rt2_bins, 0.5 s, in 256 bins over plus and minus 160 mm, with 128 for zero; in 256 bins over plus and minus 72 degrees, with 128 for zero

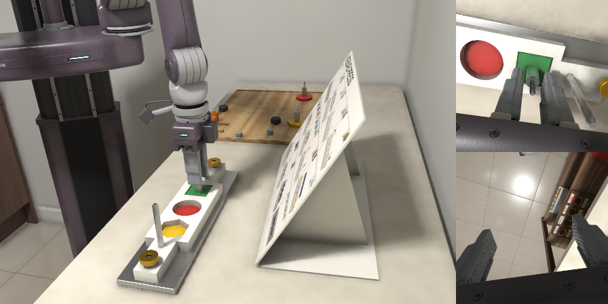R 332 -110 310, 0 0 -100, 0 100 0, 94. L 419 288 68, 0 0 -100, -88 47 0, 25. Base. Camera 1166 206 465, -89 17 -42, 22 97 -6

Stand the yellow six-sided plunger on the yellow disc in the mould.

0 128 128 128 128 128 128 0 109 184 161 128 128 133 180 128 128 128
